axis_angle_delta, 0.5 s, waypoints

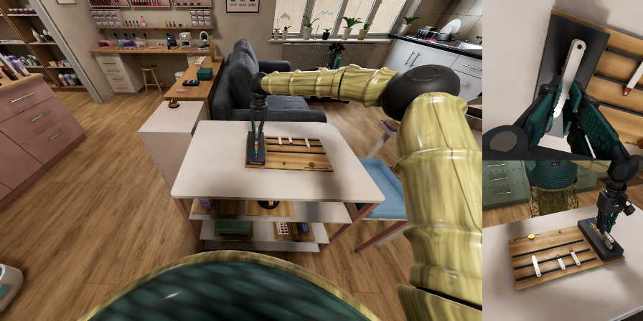R 811 118 102, -12 -3 -99, 19 -98 1, 13. Camera 129 20 578, 69 18 -70, 26 -97 0

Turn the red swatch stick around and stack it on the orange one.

position: -0.1 0.0 -1.1; rotation: 0.17 0.80 -0.57 0.6; gripper: 0.7
